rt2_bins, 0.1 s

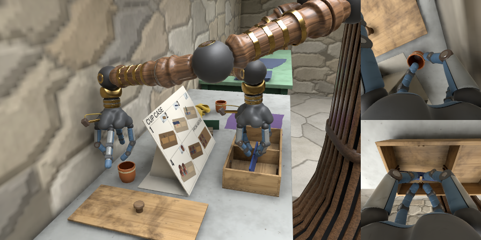R 331 237 113, -7 1 -100, -81 -59 5, 28, tips 0 -24 179, 24 0 178, -2 23 179, -22 1 179. L 818 315 100, -5 20 -98, 98 21 -1, 26, tips 0 23 179, 146 0 158, 0 -23 179, -146 0 158. Base. Camera 420 1217 624, 16 -91 -38, -99 -16 -3

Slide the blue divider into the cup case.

0 128 128 128 128 128 128 220 128 129 128 128 128 128 128 128 128 128 127 128 128 128 128 128 128 128 221 128 128 128 128 128 128 128 128 128 128 128 128 128 128 128
